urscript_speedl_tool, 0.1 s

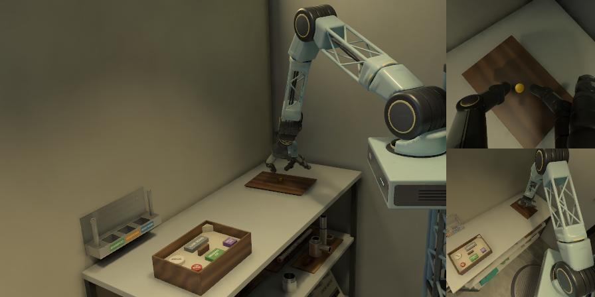R 214 756 1978, -9 87 49, 97 -3 24, 37, tips 0 -32 176, 30 116 164, 0 29 178, -30 123 159. Camera 838, -2 31 95, 100 6 0

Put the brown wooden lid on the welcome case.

speedl(in_tool([-0.016, -0.002, 0.028, 0.00, 0.00, 0.00]), a=5)
rq_move(193)
set_thumb([0.000, 0.000, 0.000])
set_index([0.000, 0.000, 0.000])
set_middle([0.000, 0.000, 0.000])
set_ring([0.000, 0.000, 0.000])
